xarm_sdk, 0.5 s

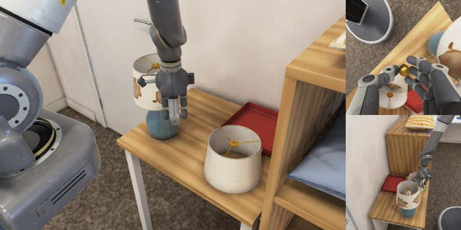R 532 -1 212, 0 0 -100, 84 54 0, 23, tips 0 -22 176, 30 16 176, 0 24 179, -30 14 176. Camera -105 -438 786, 66 46 -59, 53 -85 -7
arm.set_servo_cartesian([531.6, -1.3, 211.8, -179.9, -0.3, 122.6])
arm.set_gripper_position(127)
arm.move_thumb(0.0, -21.5, 175.6)
arm.move_index(30.3, 16.3, 176.4)
arm.move_middle(0.0, 24.4, 178.6)
arm.move_ring(-30.3, 14.4, 176.1)

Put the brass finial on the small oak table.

arm.set_servo_cartesian([531.8, -1.3, 88.9, -180.2, 0.0, 91.7])
arm.set_gripper_position(43)
arm.move_thumb(0.0, -15.4, 173.5)
arm.move_index(30.3, 16.7, 176.3)
arm.move_middle(0.0, 12.9, 175.3)
arm.move_ring(-30.3, 14.8, 176.1)
